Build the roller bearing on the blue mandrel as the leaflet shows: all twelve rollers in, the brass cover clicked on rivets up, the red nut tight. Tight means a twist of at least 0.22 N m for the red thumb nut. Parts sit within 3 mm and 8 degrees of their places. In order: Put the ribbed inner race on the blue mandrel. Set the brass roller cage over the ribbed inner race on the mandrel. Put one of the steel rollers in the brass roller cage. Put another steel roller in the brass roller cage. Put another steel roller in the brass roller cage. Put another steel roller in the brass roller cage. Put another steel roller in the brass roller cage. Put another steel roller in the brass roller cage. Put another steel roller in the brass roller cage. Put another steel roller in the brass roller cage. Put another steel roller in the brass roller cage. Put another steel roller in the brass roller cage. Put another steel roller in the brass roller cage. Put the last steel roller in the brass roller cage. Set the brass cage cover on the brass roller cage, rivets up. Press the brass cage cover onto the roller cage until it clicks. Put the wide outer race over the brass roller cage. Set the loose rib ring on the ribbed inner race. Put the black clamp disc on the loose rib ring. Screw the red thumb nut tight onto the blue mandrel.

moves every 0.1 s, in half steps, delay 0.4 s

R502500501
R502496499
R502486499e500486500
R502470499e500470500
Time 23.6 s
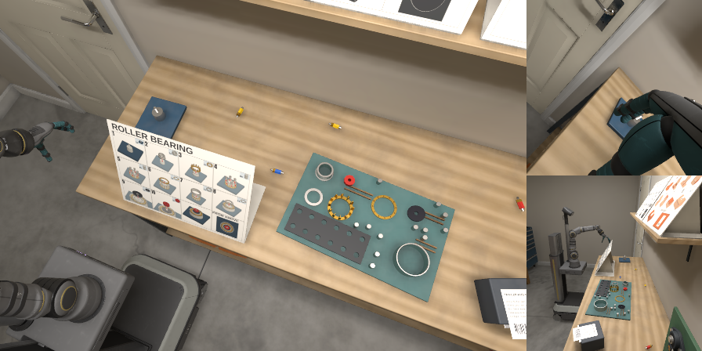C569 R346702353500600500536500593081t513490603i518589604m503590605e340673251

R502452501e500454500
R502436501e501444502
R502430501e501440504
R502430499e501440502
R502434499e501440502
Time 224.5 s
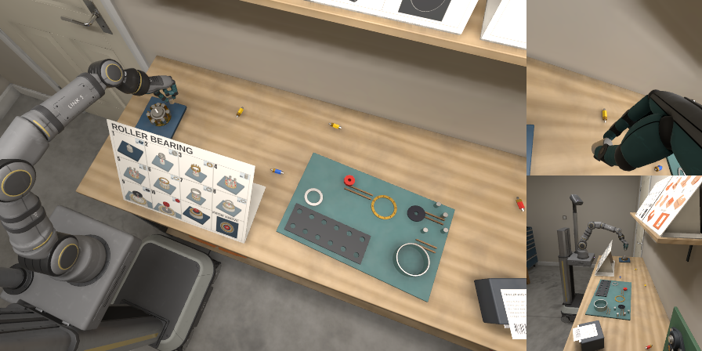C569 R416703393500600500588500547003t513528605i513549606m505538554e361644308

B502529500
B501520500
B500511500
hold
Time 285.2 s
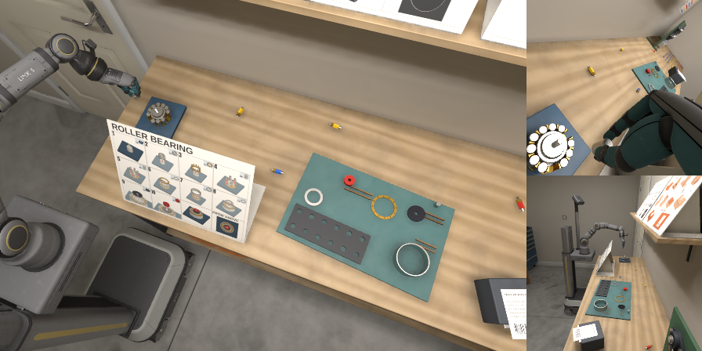C569 R393707395500600500599500483003t513527605i513549606m505537555e328653329

R498574501
R498570501
R496562501
R497544500
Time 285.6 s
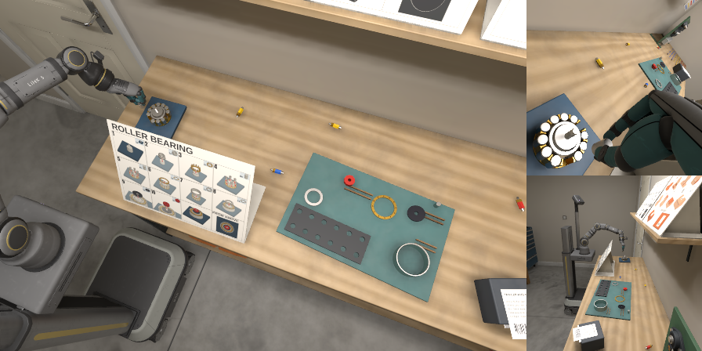C569 R393718395500600500598500483003t513527605i513549606m505537555e327655331

hold
hold
hold
hold
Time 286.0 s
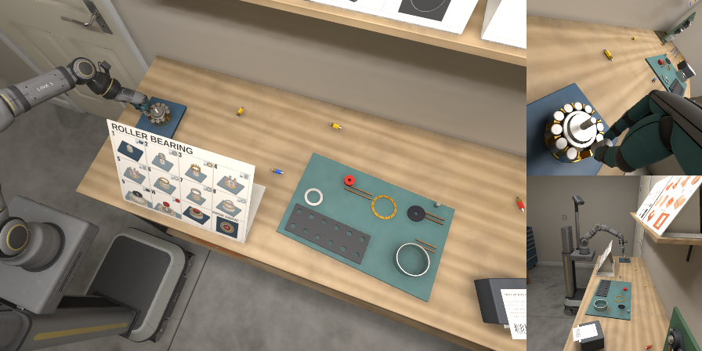C569 R392728395500600500599500483003t513527605i513549606m505537555e327657334

hold
R503506500500500497500
R504512502
R504520502
R504522502
R503524500
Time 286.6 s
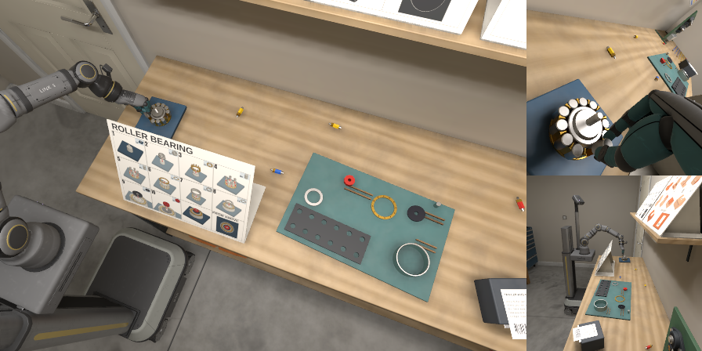C569 R392730395500600500599500483003t513527605i513549606m505537555e326658334

R500522500
R500516500
hold
hold
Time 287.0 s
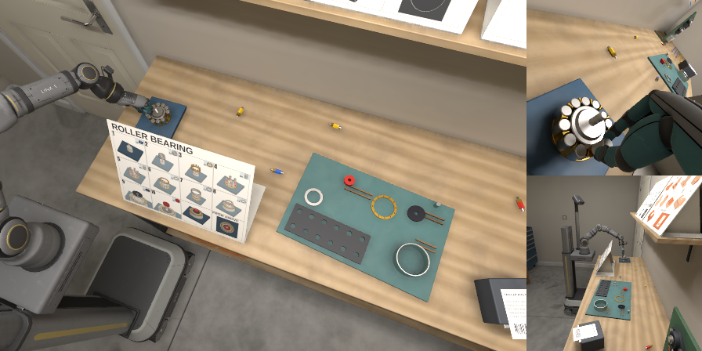C569 R393732396501600500598499483003t513527605i513549606m505537555e326659335

hold
hold
Rt501506499i501493498m500500499
Rt500502499i500498499
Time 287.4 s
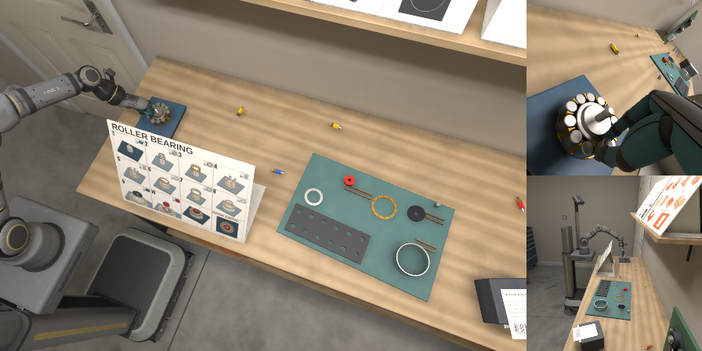C569 R392735396501600500598499483003t513527605i513549606m505537555e326659336

R503498500t500499500i500501500m500500501
R503492500i500502500m500500501
R502472499t500499500i500502500
R502444499500498500500t500498500i499503500
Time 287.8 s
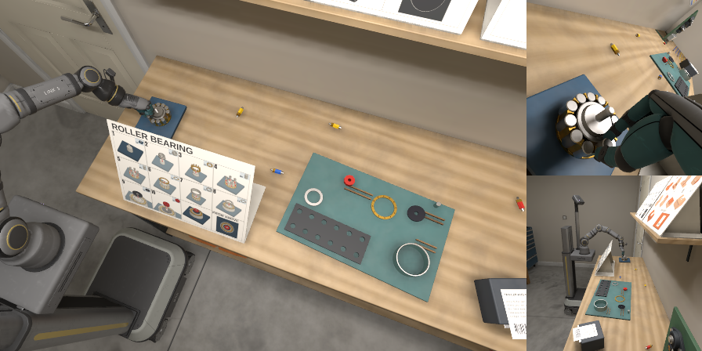C569 R392735396501600500598499483004t512526605i513548606m505537555e326659336

R512406493500492500500t500495500i499507500m500500501
R528378487500488500500t500495500i499508500m500500502
R563372466500482500500t500497499i500505499
R596382450501478502500m500500502
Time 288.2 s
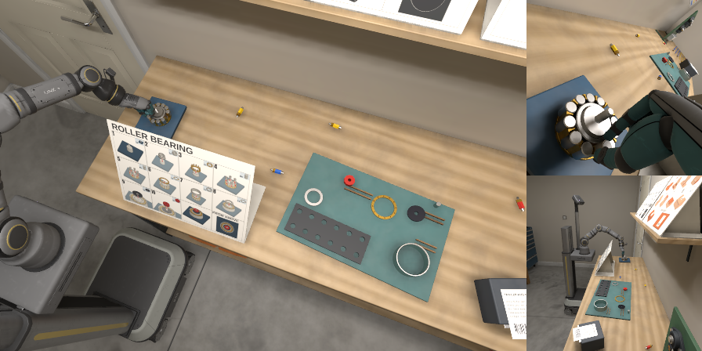C569 R393733396501600500598499483006t512525605i513550606m505537556e326659335

R620402438500478503500m500500502
R626420435500480503500
R611440443500486500500m500500502
R587456454500490500500m500500502
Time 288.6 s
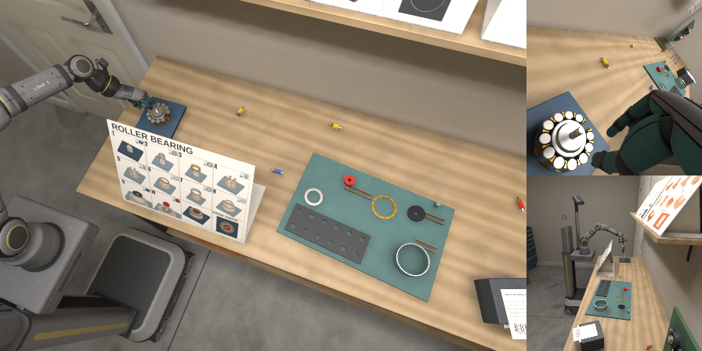C569 R397717393501600500599499489014t512521605i513557605m505537557e329652328

R556472470
Rm500500502
hold
hold
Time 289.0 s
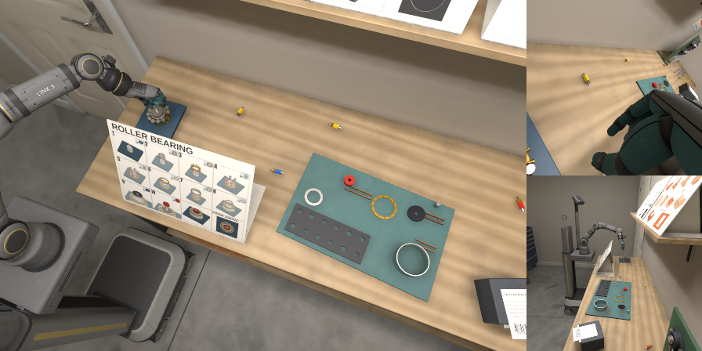C569 R415705384500600500600500499014t512521604i513558605m505537559e336651323

Rm500500501
hold
hold
hold
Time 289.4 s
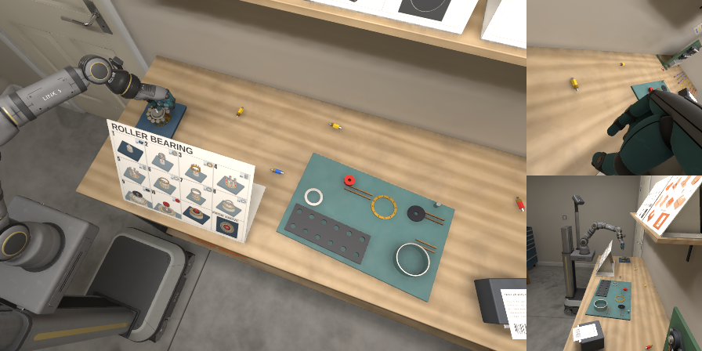C569 R420702381500600500600500501014t512521604i513558605m505537562e338651323

hold
R498500501
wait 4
B500499500
B500494500
B500488500
R504500499 B500480500
B500473500
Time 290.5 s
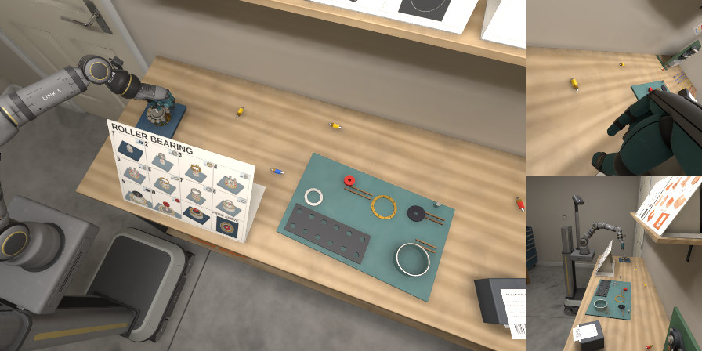C569 R419702381500600500600500501014t512521604i513558605m505537562e338651323

B500466500
B500460500
B500454500
B500449500
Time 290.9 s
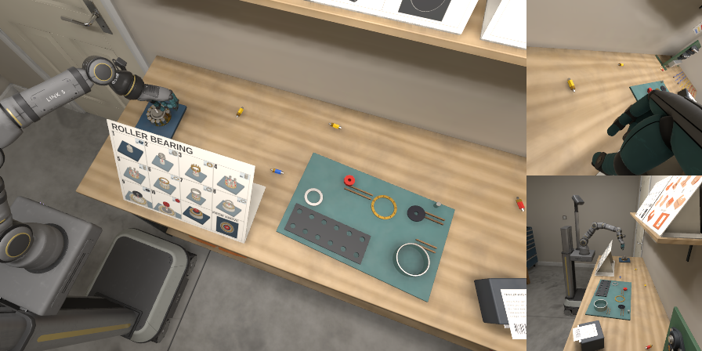C569 R424702379500600500600500501014t512521604i513558605m505537562e344651320

B500443500
B500438500
B500434500
B500430500
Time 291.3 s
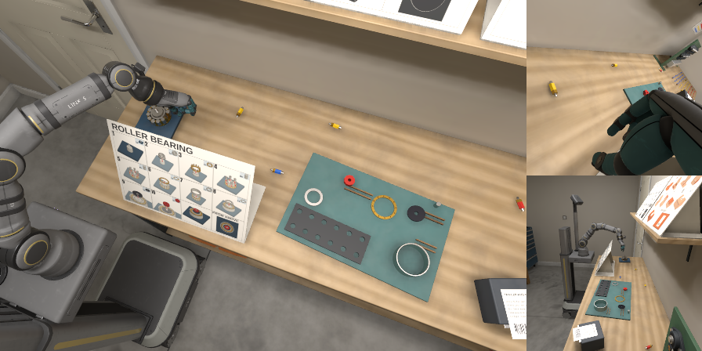C569 R440702374500600500600500501014t512521604i513558605m505537562e361651314

B500427500
B500424500
B500422499
B500421499
